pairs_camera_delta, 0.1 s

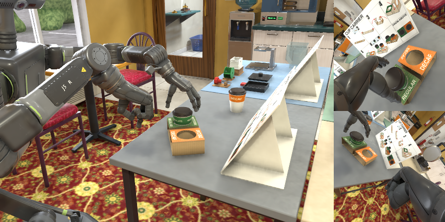R -78 37 812, 4 92 40, 95 -16 28, 0, tips 21 44 81, 18 47 124, 6 43 75, -10 40 66, -22 39 60. L 59 -16 1149, 5 91 40, -93 -10 34, 96, tips 15 13 123, 21 -105 124, 4 -106 125, -12 -107 122, -28 -104 102. Base. Camera 566, -4 -92 -40

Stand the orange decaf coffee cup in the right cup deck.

R: position x=+0 y=+0 z=+0 thumb thumb_x=+0 thumb_y=+0 thumb_z=+0 index index_x=+0 index_y=+0 index_z=+0 middle middle_x=+0 middle_y=+0 middle_z=+0 ring ring_x=+0 ring_y=+0 ring_z=+0 little little_x=+0 little_y=+0 little_z=+0 | L: position x=-10 y=-39 z=-7 rotation rx=+0.0 ry=-0.2 rz=+0.0 thumb thumb_x=+1 thumb_y=-1 thumb_z=+0 index index_x=+0 index_y=+0 index_z=+0 middle middle_x=+0 middle_y=+0 middle_z=-1 ring ring_x=+0 ring_y=+1 ring_z=+0 little little_x=+0 little_y=+0 little_z=+1 | base forward=+0 left=+0 turn_left=+0.0
